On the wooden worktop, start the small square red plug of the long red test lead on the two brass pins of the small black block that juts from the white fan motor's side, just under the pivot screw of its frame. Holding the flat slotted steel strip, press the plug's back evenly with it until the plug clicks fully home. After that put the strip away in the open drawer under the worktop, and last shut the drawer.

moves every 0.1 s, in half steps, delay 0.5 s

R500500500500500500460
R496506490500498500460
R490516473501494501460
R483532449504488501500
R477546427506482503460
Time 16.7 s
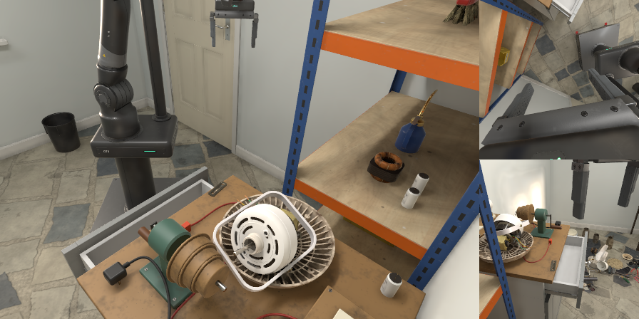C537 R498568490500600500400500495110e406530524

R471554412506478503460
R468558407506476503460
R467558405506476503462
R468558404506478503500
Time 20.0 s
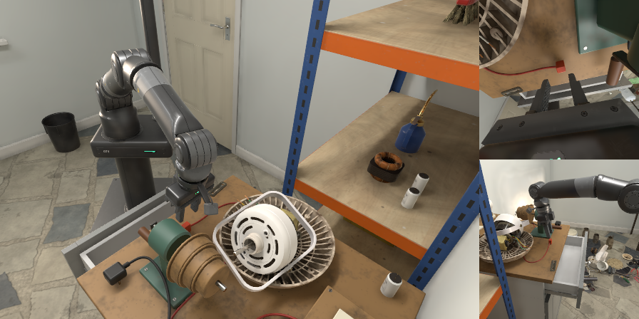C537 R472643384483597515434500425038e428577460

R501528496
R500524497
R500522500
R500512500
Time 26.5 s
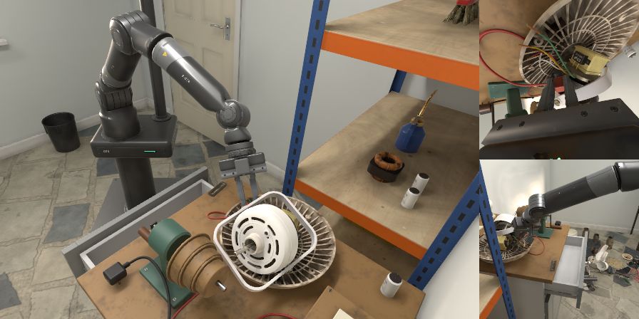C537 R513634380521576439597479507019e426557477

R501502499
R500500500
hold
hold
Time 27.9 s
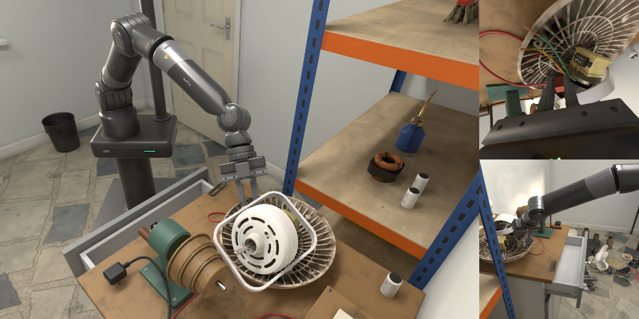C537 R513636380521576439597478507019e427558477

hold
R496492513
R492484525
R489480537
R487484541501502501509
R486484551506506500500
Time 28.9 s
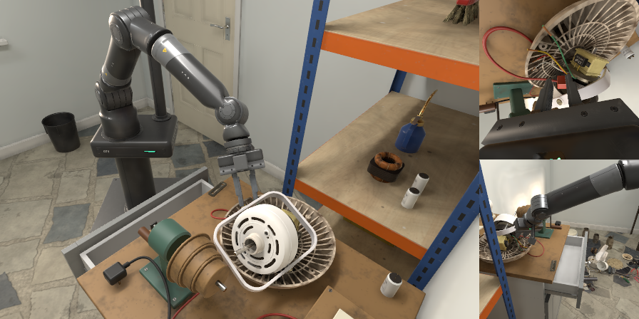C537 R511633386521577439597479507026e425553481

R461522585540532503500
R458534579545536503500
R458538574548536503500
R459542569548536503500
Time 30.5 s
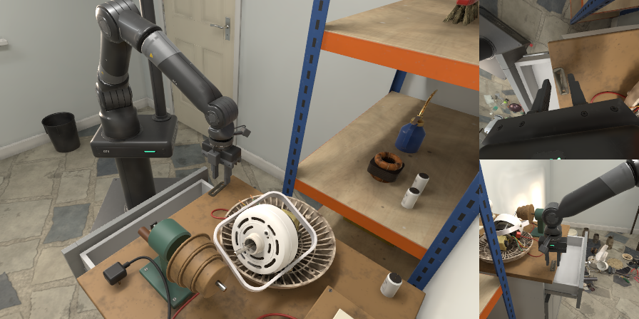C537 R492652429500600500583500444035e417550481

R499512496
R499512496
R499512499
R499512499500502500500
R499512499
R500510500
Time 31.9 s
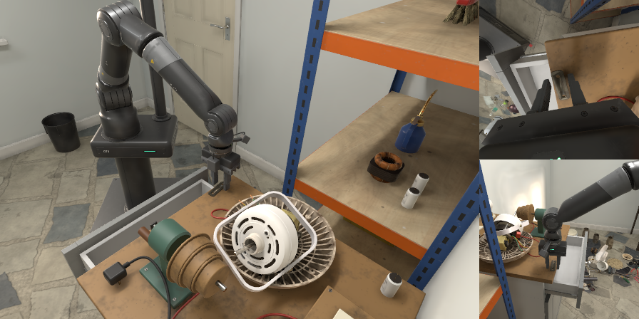C537 R491657428500600500582500443035e418551479

hold
hold
hold
hold
R500500500500500500465
hold
R500498500
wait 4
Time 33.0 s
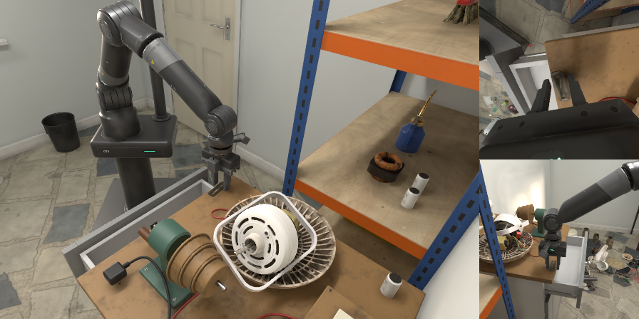C537 R491658428500600500582500443035e418552479

hold
hold
R500480500500510497500
R500458500500520494500
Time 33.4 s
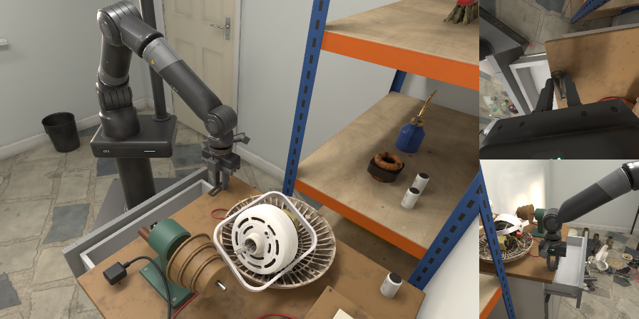C537 R491658428500600500582500443023e418552479

R503436497499534490500
R507430496500544489500
R510434490500550486500
R513450484500554483500
R517470477500558483500
R520482474500558483500
R522492472500558483500
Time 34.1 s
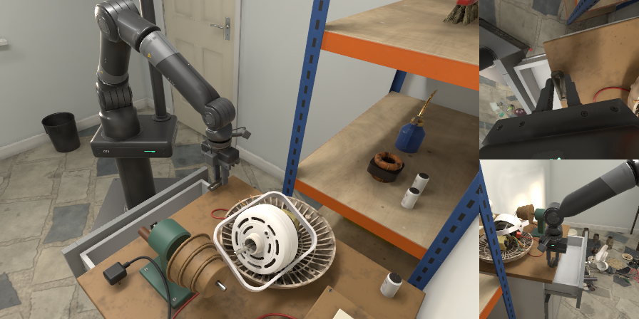C537 R492647427506600499568495427023e415547483

R521494470499560482500
R522496469499560482500
R522496469500560483500
R521496467500560483500
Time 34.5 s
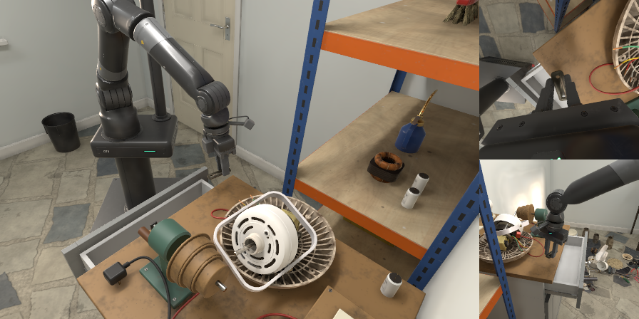C537 R495640423516599495533490406023e414545486

R520494469500560483500
R518492467497560483500
R518494467497560483500
R520494469500558483500
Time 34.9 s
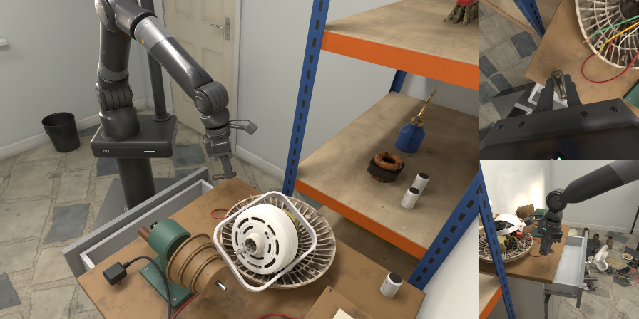C537 R500639417524596486491488401023e416545488

R518496467500556483500
R515498467500550486500
R513500470499542487500
R510502467499538490500
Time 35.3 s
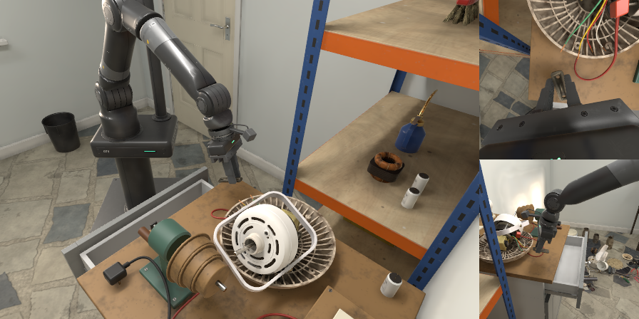C537 R504638410527593474449491414023e421545491

R513502467499536490500
R510504470500532492500
R508500477499524493500
R503500489499514496500
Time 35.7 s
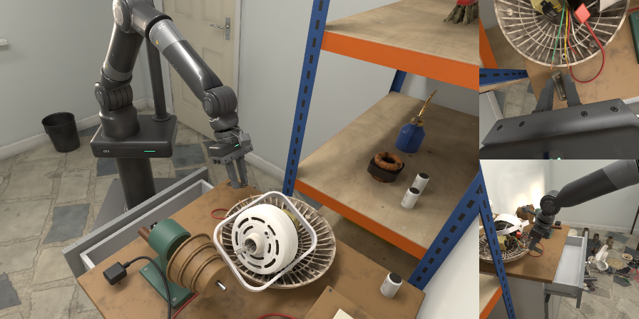C537 R507637405526591466424497435023e427548493

R501500496
hold
hold
R497490489
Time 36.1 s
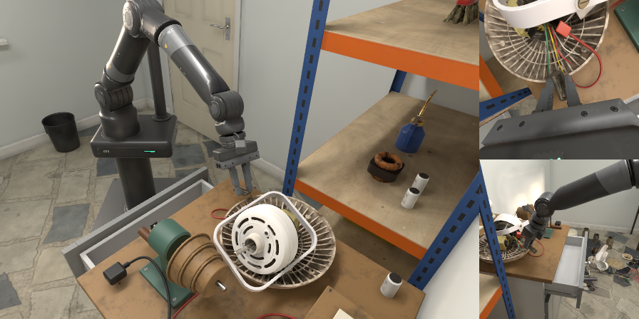C537 R509638398522589459410502456023e433551493

R494480475501500499500
R496472459
R498468451
R501470453
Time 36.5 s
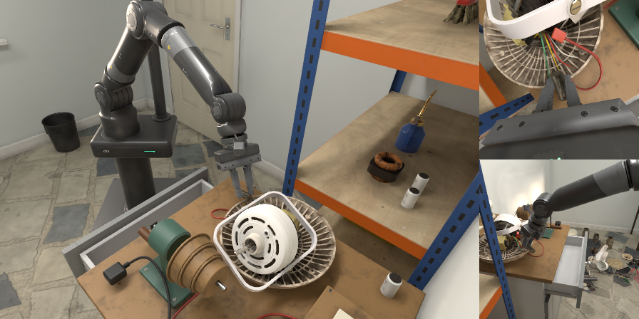C537 R509638398522588458409503458023e433552493

R503474460
R507482473
R507492482
R510516482
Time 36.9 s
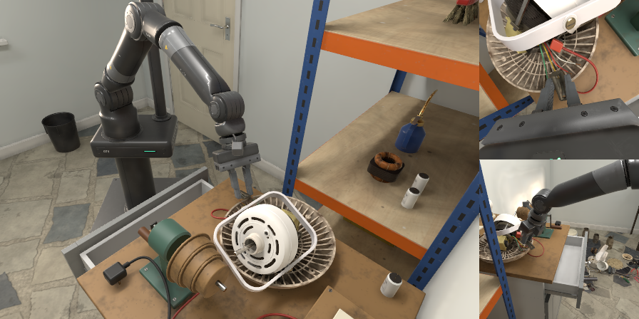C537 R509634392523588459409504458023e433554489

R511536477
R506524489
R497490506
R493480513
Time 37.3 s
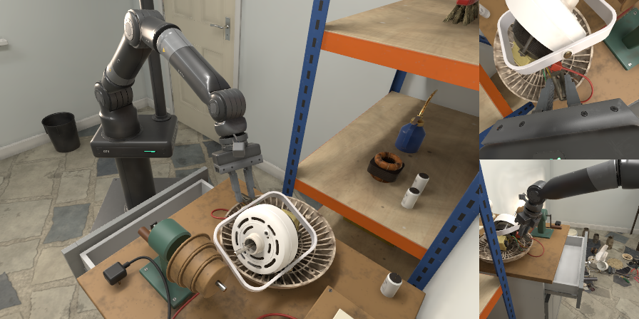C537 R510630384522588459409504458023e434557484

R493476513
R494484509
hold
hold
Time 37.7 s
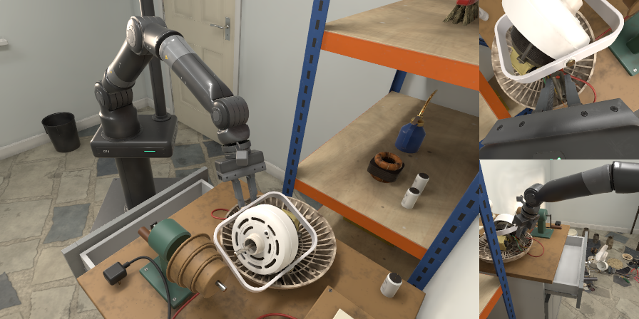C537 R511633382523588459409504458023e435559483

hold
R485504513501498501500e496488513
R466510528504494504500
R442516550507488507500
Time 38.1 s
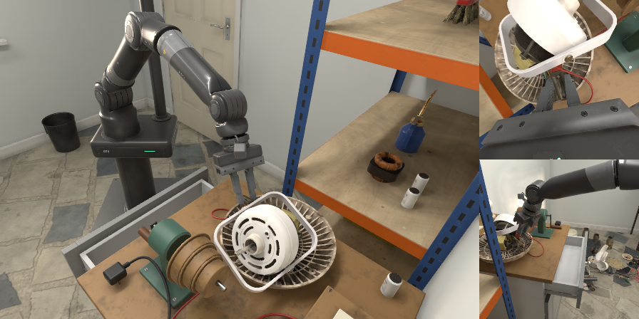C537 R510629384523588459409504458023e434557484

R427522563510486510500
R415524571510484510500
R411528573513482510500
R404528568516478513500
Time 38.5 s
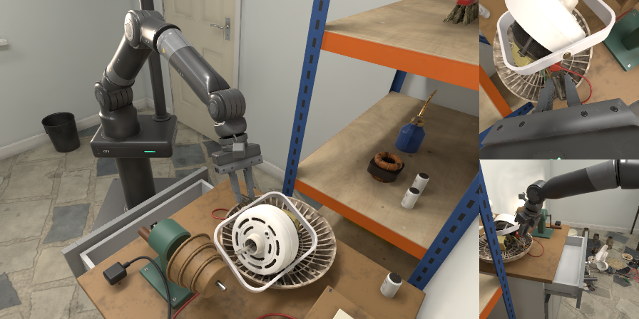C537 R507630387522589460410503457023e432555486

R400528561517476514500
R394528550518474515500
R394532539520472517500
R404542529518474515500
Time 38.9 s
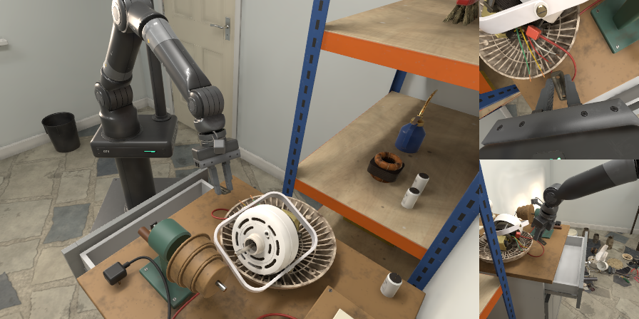C537 R488636402520593470416501445023e421544493

R421552520514478514500
R453552510509488508500
R482546504
R497526500
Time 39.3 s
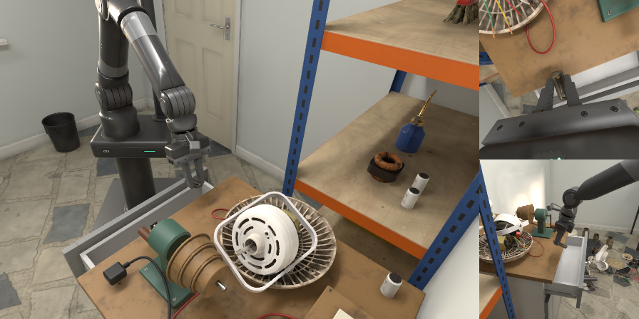C537 R470641410515597483426500433023e410539494

R500510500
hold
hold
R500514500
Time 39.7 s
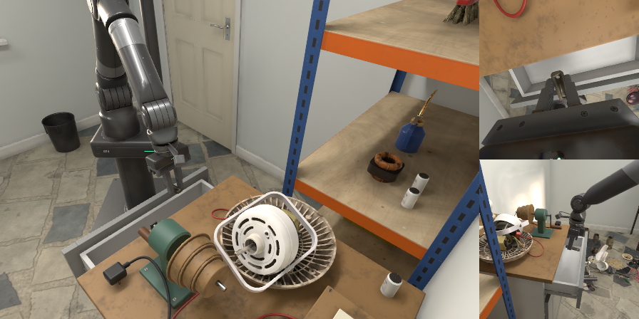C537 R459652413511599491433500426023e408540491

R500534500
R500556500
R500570500
R500578500
R500580500
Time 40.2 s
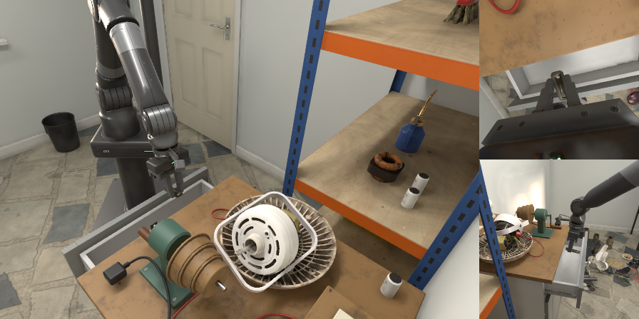C537 R459654413510599491433500426023e408540490

R500570500
R500560500
R500552500
R500550500
